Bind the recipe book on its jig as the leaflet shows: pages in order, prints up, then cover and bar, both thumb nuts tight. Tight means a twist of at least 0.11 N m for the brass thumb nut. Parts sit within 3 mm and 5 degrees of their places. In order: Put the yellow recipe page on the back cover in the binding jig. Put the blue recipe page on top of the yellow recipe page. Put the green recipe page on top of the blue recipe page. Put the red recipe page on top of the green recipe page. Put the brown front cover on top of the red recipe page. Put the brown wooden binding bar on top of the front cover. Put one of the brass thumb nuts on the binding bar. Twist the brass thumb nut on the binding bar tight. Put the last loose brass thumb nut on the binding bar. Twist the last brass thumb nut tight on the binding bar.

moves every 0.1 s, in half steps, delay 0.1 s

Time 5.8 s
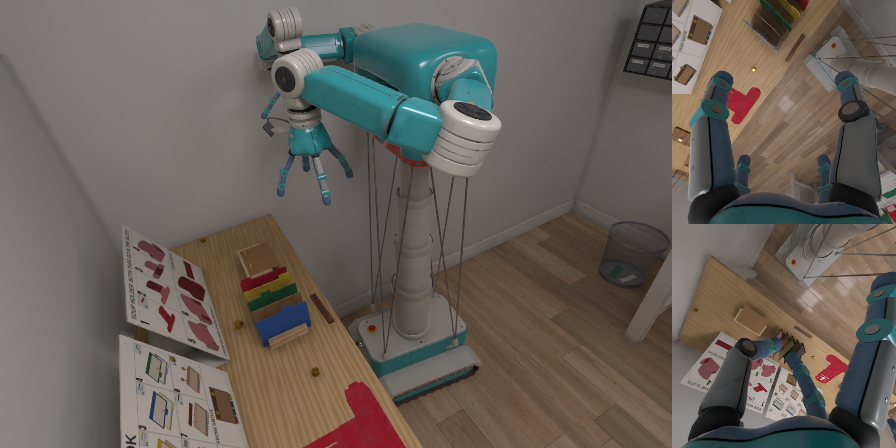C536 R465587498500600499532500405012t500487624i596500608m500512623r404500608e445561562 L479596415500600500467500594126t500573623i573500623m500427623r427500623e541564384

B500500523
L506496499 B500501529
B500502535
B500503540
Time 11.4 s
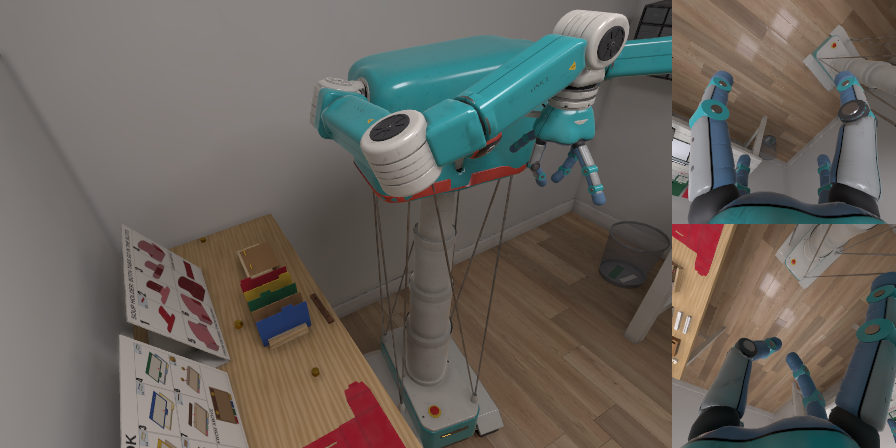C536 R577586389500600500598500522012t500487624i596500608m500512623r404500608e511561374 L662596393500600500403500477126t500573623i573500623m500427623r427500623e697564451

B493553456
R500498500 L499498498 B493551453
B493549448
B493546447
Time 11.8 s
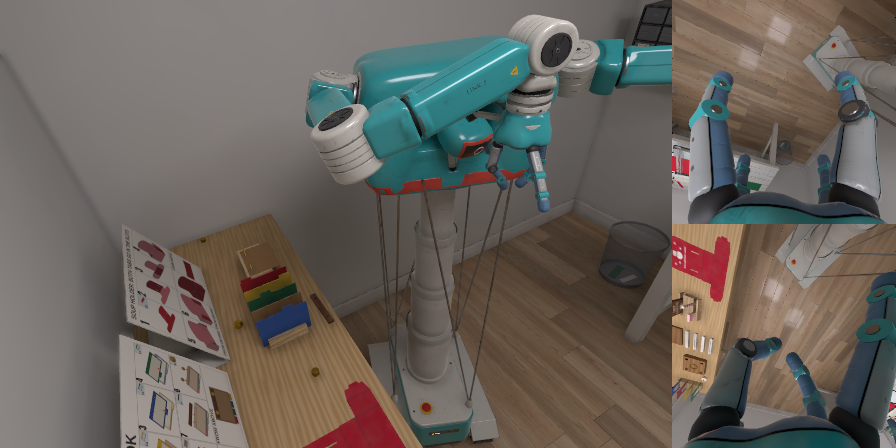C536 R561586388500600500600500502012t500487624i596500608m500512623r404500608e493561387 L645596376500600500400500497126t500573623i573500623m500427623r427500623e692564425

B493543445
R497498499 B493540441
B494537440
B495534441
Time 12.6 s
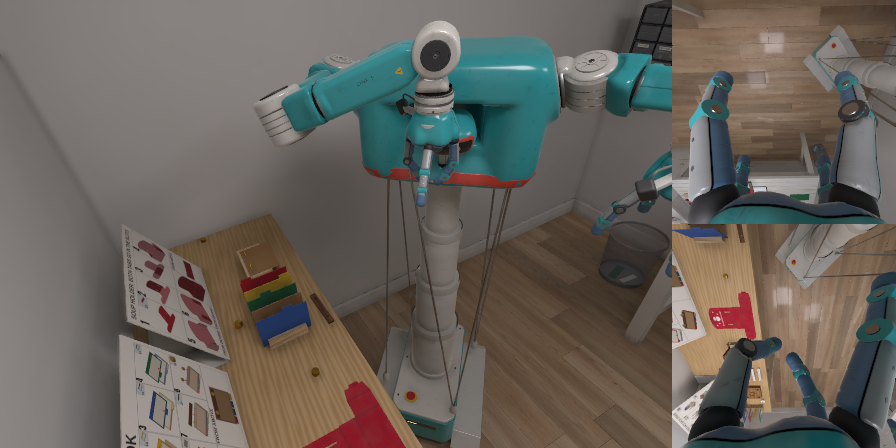C536 R528586399500600500591500460012t500487624i596500608m500512623r404500608e467561426 L599596352501600500408500539126t500573623i573500623m500427623r427500623e663564377

B498522443
R503498501 B499520447
B500518454
B500516458
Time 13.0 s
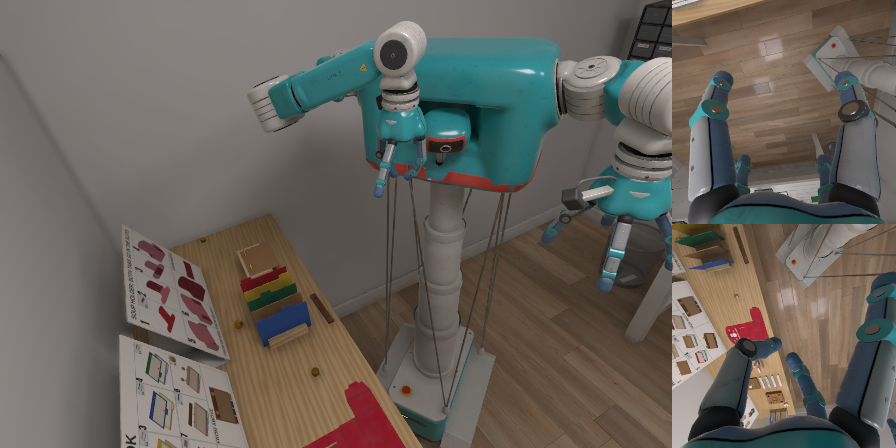C536 R518586405500600499584499446012t500487624i596500608m500512623r404500608e462561442 L581596349501600500415501553126t500573623i573500623m500427623r427500623e648564363

B501515465
B501513477
L504498500 B502512483
L505496504
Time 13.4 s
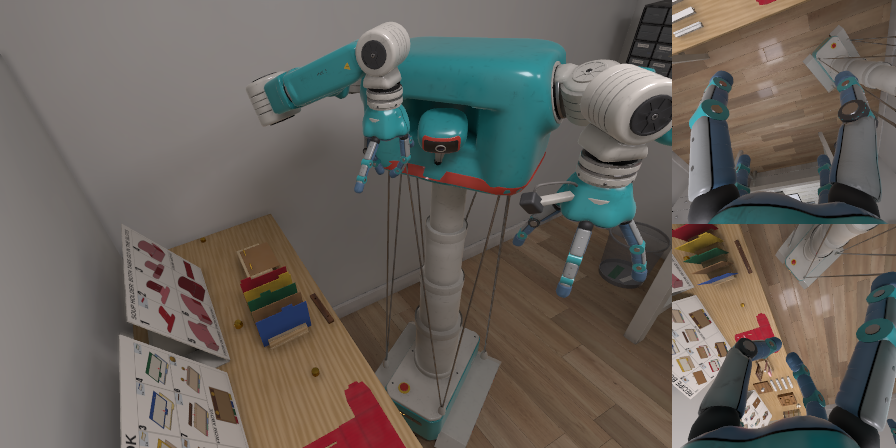C536 R514587409500600500580500440012t500487624i596500608m500512623r404500608e460561449 L572596347501600500419500559126t500573623i573500623m500427623r427500623e640564357

L505496504
hold
hold
hold
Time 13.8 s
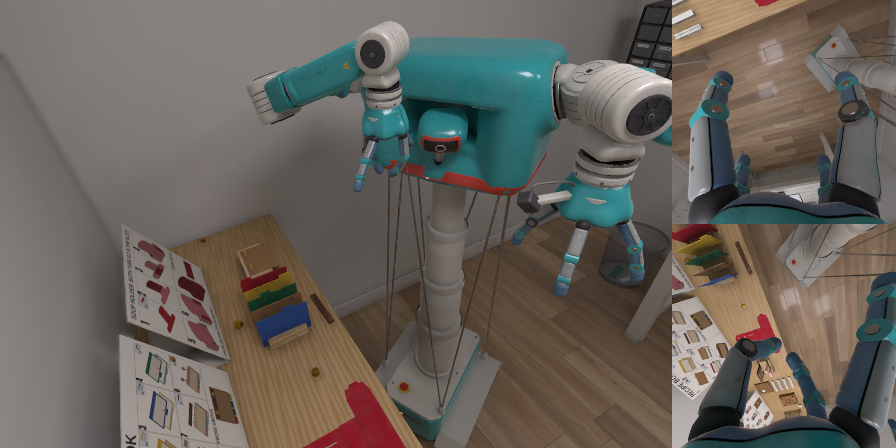C536 R514586409500600500580500440012t500487624i596500608m500512623r404500608e460561450 L572596348501600500419500559126t500573623i573500623m500427623r427500623e640564357

B500500500
R500498500
R496502500499502498500
R484512491497502495500e488524507 L504496503
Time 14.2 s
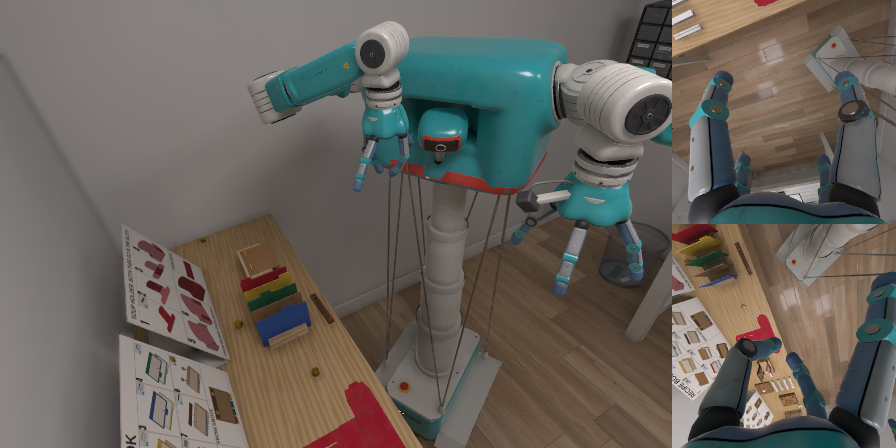C536 R514587409501600499579499439012t500487624i596500608m500512623r404500608e460561451 L572596348500600500419500559126t500573623i573500623m500427623r427500623e640564357

R466522479497504490500e480540513 Le503498501
R454532477496506488500e474550518
R445542477493510488500e468562526
R432552479493512486500e464572535
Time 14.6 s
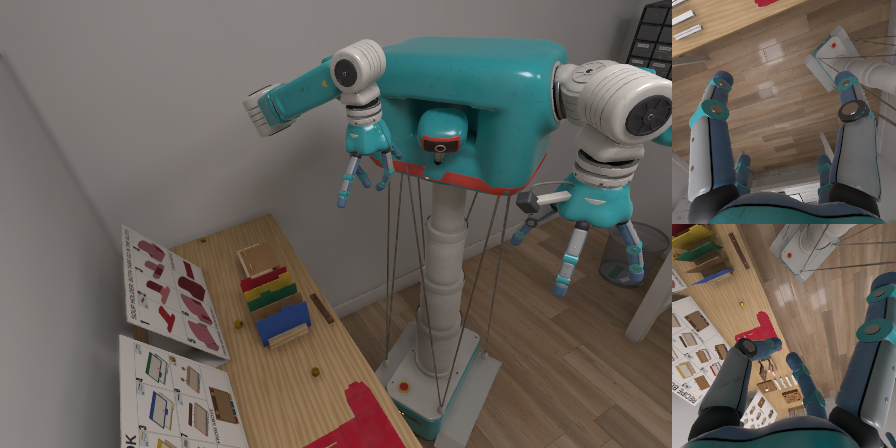C536 R504594404509600496576491436012t500487624i596500608m500512623r404500608e454572454 L572596347501600500420500559126t500573623i573500623m500427623r427500623e640564357

R417564480493514488500e463578545
R404578485494516489500e465584553
R395592494494518492500e467590562
R389602509495520496500e472592571
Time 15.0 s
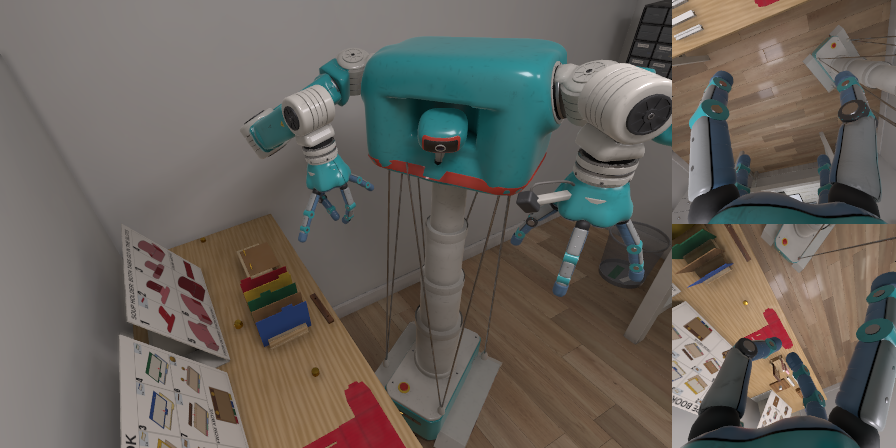C536 R484611400516598490567481428012t500487624i596500608m500512623r404500608e447590465 L572596347501600500419500559126t500573623i573500623m500427623r427500623e640563357

R384608525497522499500e478588577
R382614542499522503500e481582585
R383618557504520507500e488576588 L501498502
R391616571506518508500e495568589 L498498501
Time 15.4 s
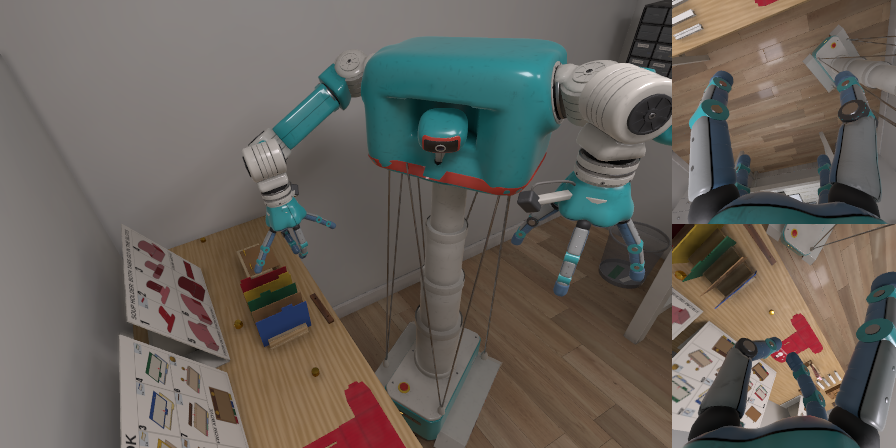C536 R458636408514598488555482419012t500487624i596500608m500512623r404500608e443608483 L572596348500600500419500559126t500573623i573500623m500427623r427500623e640563357

R401608582507516510500e499558589
R413598587508514511500e503548582
R424586588511510512500e507540573
R438572580513508511500e508532562
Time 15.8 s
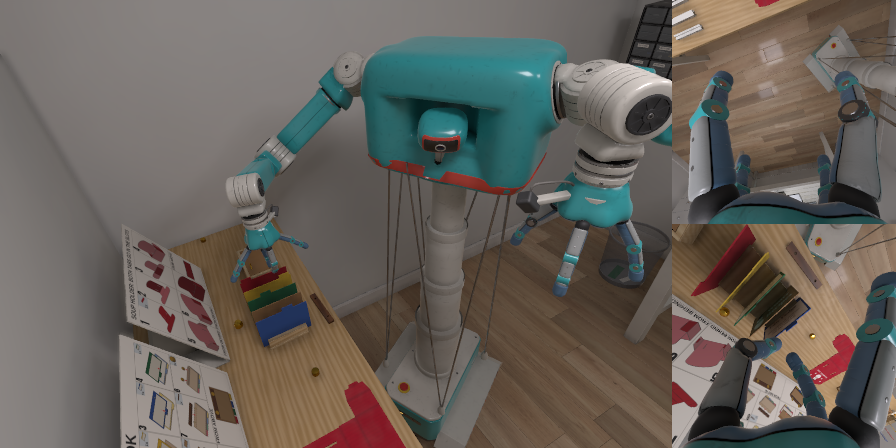C536 R438658426506600493548492412012t500487624i596500608m500512623r404500608e444619501 L572596348501600500419500559126t500573623i573500623m500427623r427500623e640563357

R452556571511508508500e507524551
R466540556508506507500e505516540
R479524538e503508528
R490510519502500504500e502504512
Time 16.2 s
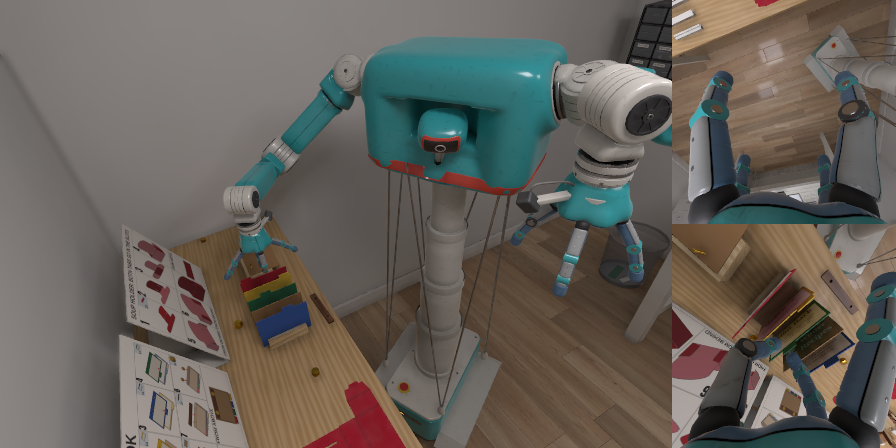C536 R430668439501600499544499410012t500487624i596500608m500512623r404500608e445622510 L572596348501600500419500559126t500573623i573500623m500427623r427500623e640563357

hold
hold
hold
hold
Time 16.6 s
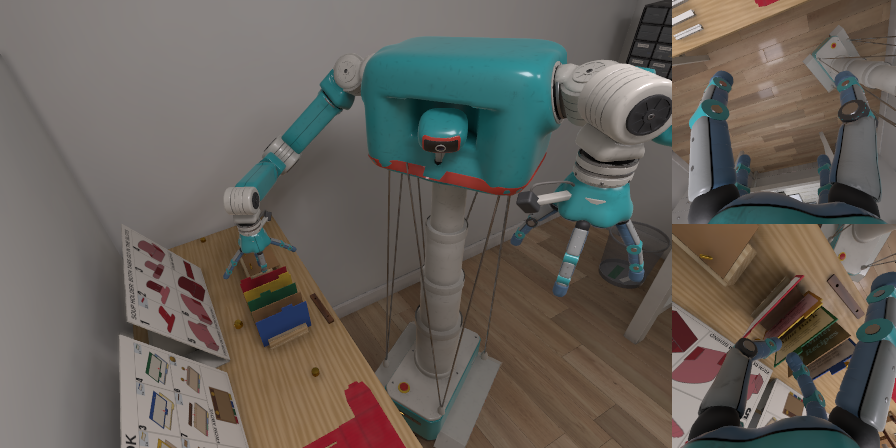C536 R429669439500600500544500410012t500487624i596500608m500512623r404500608e445622510 L572596347501600500419500559126t500573623i573500623m500427623r427500623e640563357

hold
R502514499
R504534498500502500500
R504548498
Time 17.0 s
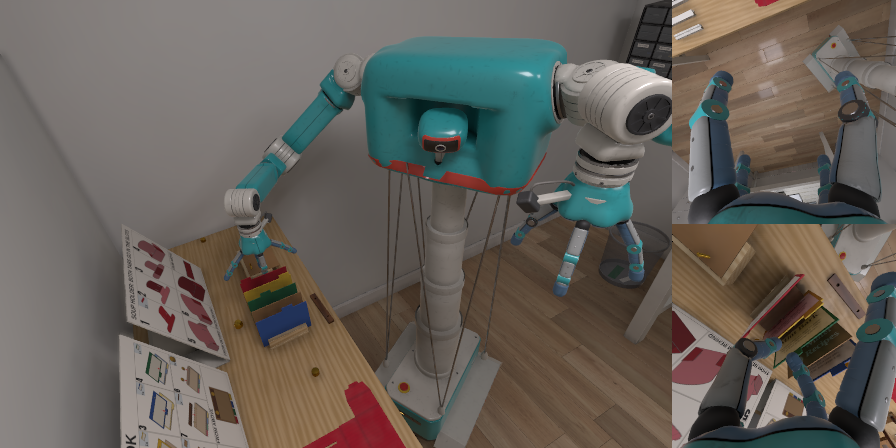C536 R430672439500600500544500410012t500487624i596500608m500512623r404500608e446623510 L572596347501600500419500559126t500573623i573500623m500427623r427500623e640563357

R504552498497502499500
R504548498
R503538501t500505500m500496500
R501526502t500506500m500495500
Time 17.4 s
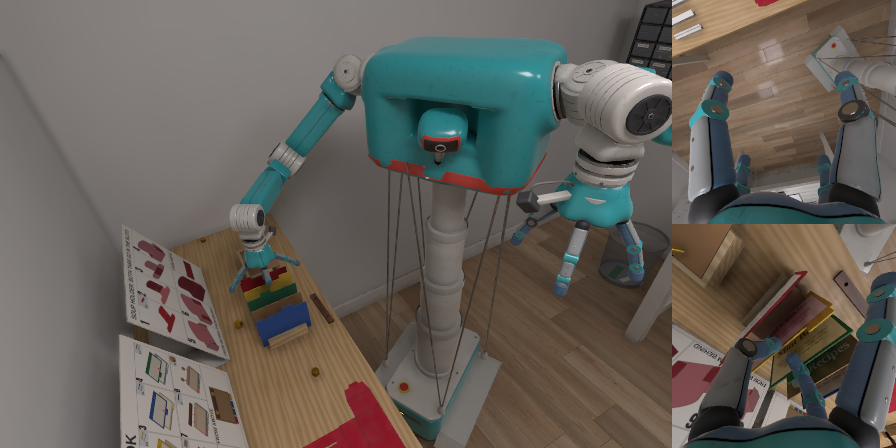C536 R430683438500600499543499410010t500488624i596500608m500512623r404500608e449626509 L572596348501600500419500559126t500573623i573500623m500427623r427500623e640563357

R501518502t500506500m500495500
Rt500506499m500494499
R501500502m500494500
Rt500506496i499500501m500491495r501500501
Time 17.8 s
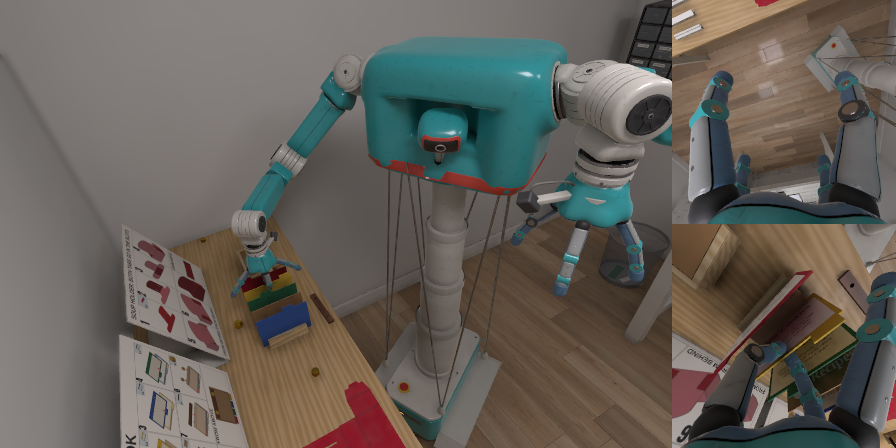C536 R430686438500600499543499410000t500494624i596500608m500507624r404500608e450627509 L572596347501600500419500559126t500573623i573500623m500427623r427500623e640563357

Rt500516489i497500503m500477483r503500503
R501492502t500525480i495500504m500467468r505500504
R500458500t500526478i495500504m500466466r505500504
R500420500501500502500i495500504r505500504
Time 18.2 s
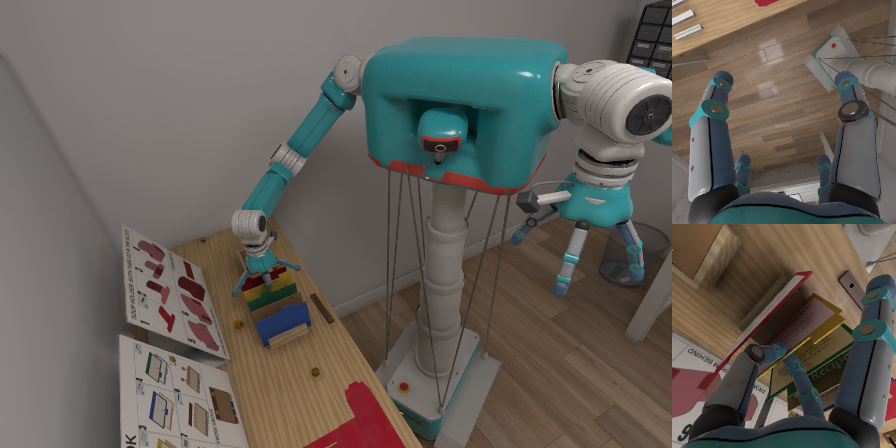C536 R430682438500600499543499410000t500496622i592500612m500505622r408500612e449626509 L572596347501600500419500559126t500573623i573500623m500427623r427500623e640564357

R499390503502494508500i495500504r505500504
R501378506506488515500t500525479i495500504r505500504
R501380511510478527500i494500504r506500504e453440500
R501392520512470536500i494500504r506500504e441416504
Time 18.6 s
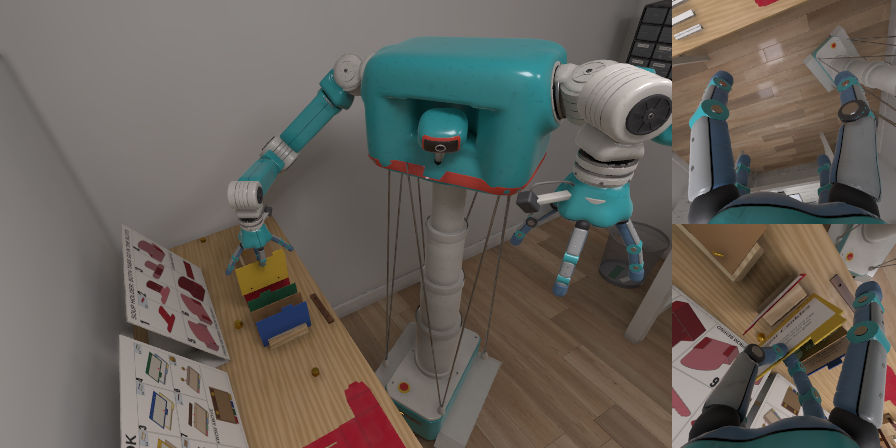C536 R430658439488599502551508414000t500496622i587500616m500505622r413500616e441617510 L572596348501600500419500559126t500573623i573500623m500427623r427500623e640564357

R500416530514466540500i494500503r506500503e442406510
R501444536514466540500i494500503r506500503e458422515
R500468543513466543500e477452521
R501484549513466543500i495500503r505500503
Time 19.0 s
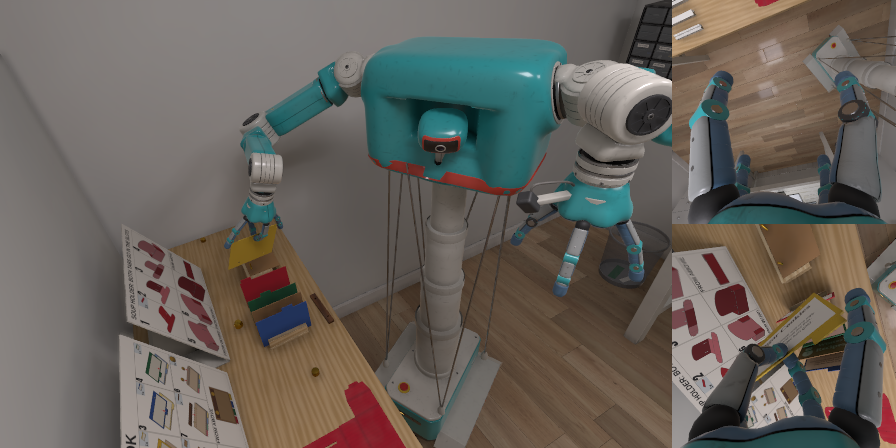C536 R429645447457590506564535431000t500496622i580500620m500505622r420500620e432601514 L572596347501600500419500559126t500573623i573500623m500427623r427500623e640563357

R499500557515466542500
R497512563513466541500
R499524566513466541500
R499530566513468543500i498500501r502500501
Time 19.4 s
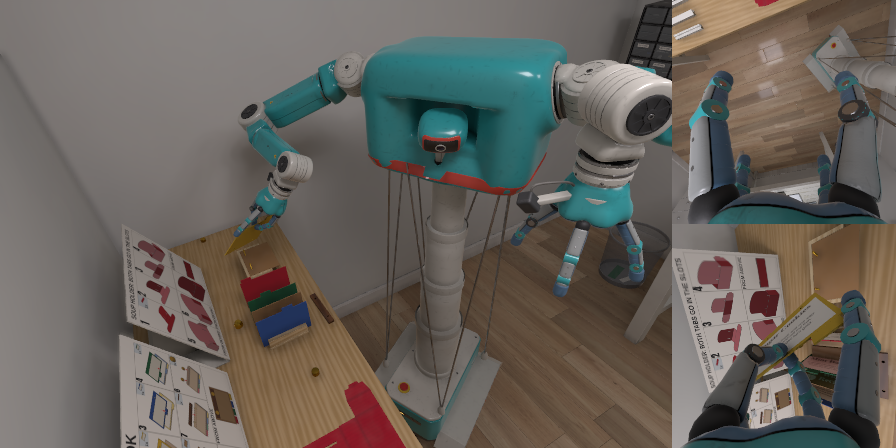C536 R428647460430572500563561453000t500496622i578500621m500505622r421500620e431599523 L572596348501600500419500559126t500573623i573500623m500427623r427500623e640563357

R499536566513468543500
R496540565513466543500
R498542560513466543500
R498542556513466543500
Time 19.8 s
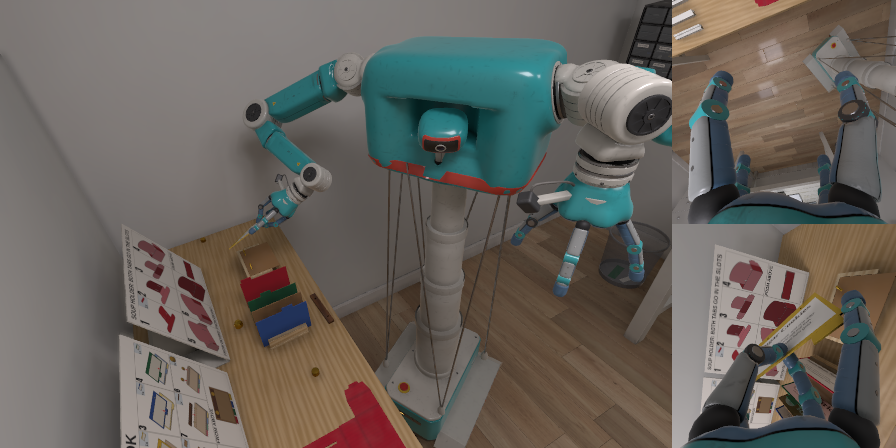C536 R427656473413547487549584475000t500496622i578500621m500505622r421500620e433601532 L572596348501600500419500559126t500573623i573500623m500427623r427500623e640563357

R497542547513466543500
R498542539513466543500
R499540532512466544500
R500536525510466540500e523534522
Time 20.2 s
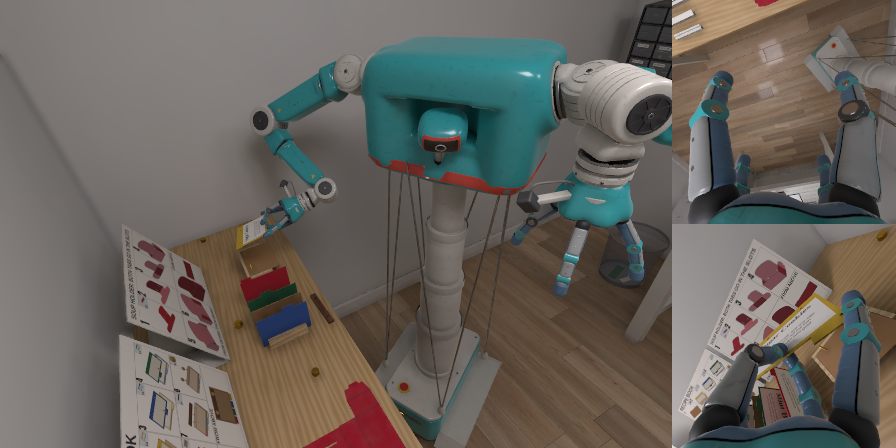C536 R426665481407520468523597495000t500496622i578500621m500505622r421500620e437606536 L572596348500600500419500559126t500573623i573500623m500427623r427500623e640563357

R500530518510474531500e524530528
R502522512507484521500e522524525
R501510506504492512500e514514513
hold
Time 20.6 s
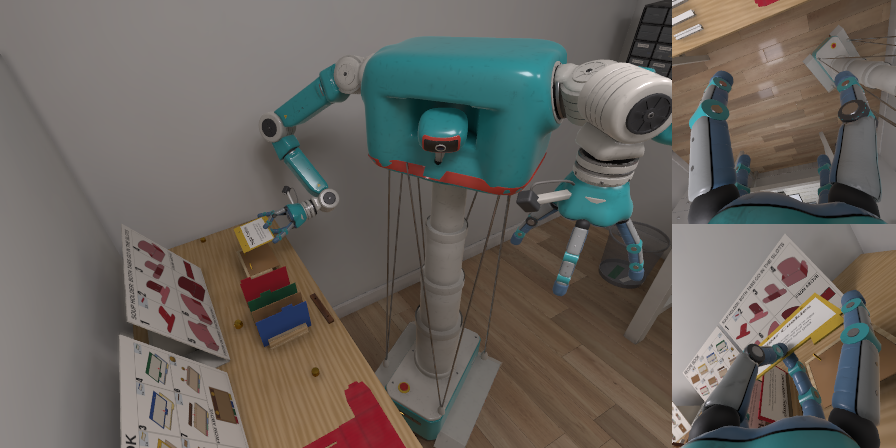C536 R426670484410507456507600502000t500496622i578500621m500505622r421500620e441611541 L572596348500600500419500559126t500573623i573500623m500427623r427500623e640563357

hold
hold
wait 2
R497512506
R495528512
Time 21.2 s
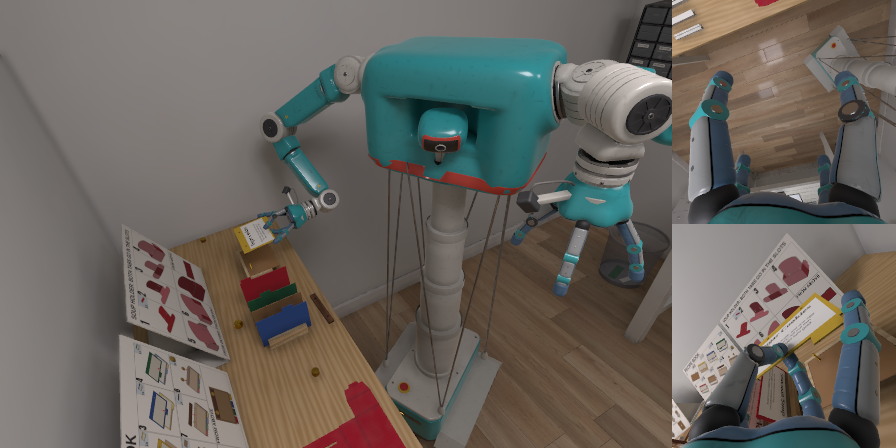C536 R426670484410507456507600503000t500496622i578500621m500505622r421500620e442612541 L572596348501600500419500559126t500573623i573500623m500427623r427500623e640563357

R493542517499500498500
R492548520
R492552520
R491550518
